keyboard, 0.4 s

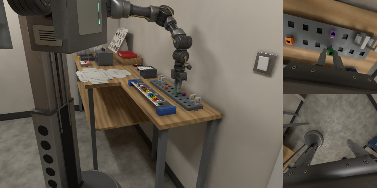R -159 32 310, 0 100 0, -24 0 -97, 110. L 235 412 1124, 0 100 -1, 36 -1 -93, 22. Base. Camera 479, 1 37 93, 100 -3 0

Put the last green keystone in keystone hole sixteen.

L> a35 r25 s47 e28 x10
